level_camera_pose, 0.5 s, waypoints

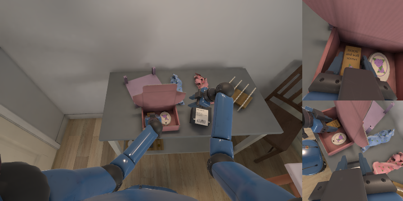R 233 699 490, -42 85 32, 24 -24 94, 38. L 4 865 479, -8 74 67, 99 0 13, 58. Base. Camera 891, 0 81 58, 100 0 0
R558675372458585532524476594038 L501716370492574567599500513058 B500500500

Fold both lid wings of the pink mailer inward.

R558674373458585532523476594030 L501714369
